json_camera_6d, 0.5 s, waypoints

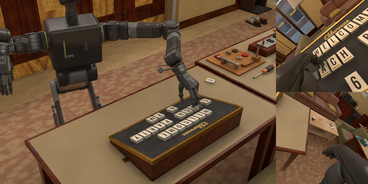R -569 -31 1457, 0 83 56, 22 54 -81, 96, tips 15 -12 123, 21 106 124, 4 106 125, -13 107 122, -28 104 102. L 241 44 1566, 10 89 44, -62 -29 73, 67, tips 15 -5 125, 24 -87 125, 6 -88 125, -10 -41 63, -22 -40 58. Base. Camera 996, 0 -83 -55
{"right": {"position": [-0.569, -0.031, 1.457], "rotation": [0.975, -0.121, 0.187, 0.222, 0.544, -0.809], "gripper": 0.096, "thumb": [0.015, -0.012, 0.123], "index": [0.021, 0.106, 0.124], "middle": [0.004, 0.106, 0.125], "ring": [-0.013, 0.107, 0.122], "little": [-0.028, 0.104, 0.102]}, "left": {"position": [0.241, 0.044, 1.566], "rotation": [-0.779, 0.350, -0.520, -0.618, -0.293, 0.730], "gripper": 0.067, "thumb": [0.015, -0.005, 0.125], "index": [0.024, -0.087, 0.125], "middle": [0.006, -0.088, 0.125], "ring": [-0.010, -0.041, 0.063], "little": [-0.022, -0.040, 0.058]}, "base": [0.000, 0.000, 0.000]}

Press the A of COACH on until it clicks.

{"right": {"position": [-0.572, -0.033, 1.459], "rotation": [0.975, -0.121, 0.186, 0.222, 0.542, -0.811], "gripper": 0.096, "thumb": [0.015, -0.012, 0.123], "index": [0.021, 0.106, 0.124], "middle": [0.004, 0.106, 0.125], "ring": [-0.013, 0.107, 0.122], "little": [-0.028, 0.104, 0.102]}, "left": {"position": [0.237, 0.067, 1.587], "rotation": [-0.783, 0.340, -0.521, -0.618, -0.325, 0.716], "gripper": 0.067, "thumb": [0.015, -0.005, 0.125], "index": [0.024, -0.088, 0.125], "middle": [0.006, -0.088, 0.125], "ring": [-0.010, -0.041, 0.066], "little": [-0.021, -0.039, 0.059]}, "base": [0.000, 0.000, 0.001]}
